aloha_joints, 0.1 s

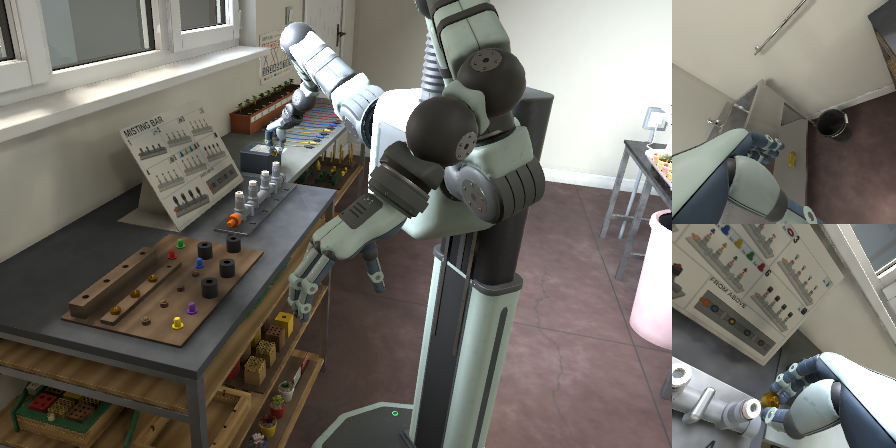R joints 150 58 -99 86 -50 7 -8, 101 -744 140, 0 -2 -100, 49 -87 1, 13, tips 12 25 104, 20 52 106, 5 50 105, -8 36 47. L joints 160 -14 -61 125 -56 -16 -18, 408 352 344, 0 0 -100, -100 0 0, 81, tips 13 10 103, 18 -89 104, 3 -89 105, -11 -90 102. Torso joints 709. Base. Camera 631 789 662, -40 -81 -43, -91 42 5
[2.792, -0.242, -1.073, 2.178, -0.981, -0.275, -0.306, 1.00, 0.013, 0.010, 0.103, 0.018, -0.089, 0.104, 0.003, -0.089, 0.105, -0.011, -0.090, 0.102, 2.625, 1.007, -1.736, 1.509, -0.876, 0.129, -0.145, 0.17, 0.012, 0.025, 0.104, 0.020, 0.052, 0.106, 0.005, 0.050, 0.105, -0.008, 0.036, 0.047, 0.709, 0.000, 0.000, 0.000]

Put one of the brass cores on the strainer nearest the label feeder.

[2.793, -0.244, -1.073, 2.179, -0.981, -0.276, -0.305, 1.00, 0.013, 0.010, 0.103, 0.018, -0.089, 0.104, 0.003, -0.089, 0.105, -0.011, -0.090, 0.102, 2.624, 1.017, -1.730, 1.506, -0.871, 0.134, -0.149, 0.00, 0.014, 0.033, 0.102, 0.019, 0.047, 0.104, 0.005, 0.047, 0.104, -0.008, 0.036, 0.047, 0.709, 0.000, 0.000, 0.000]
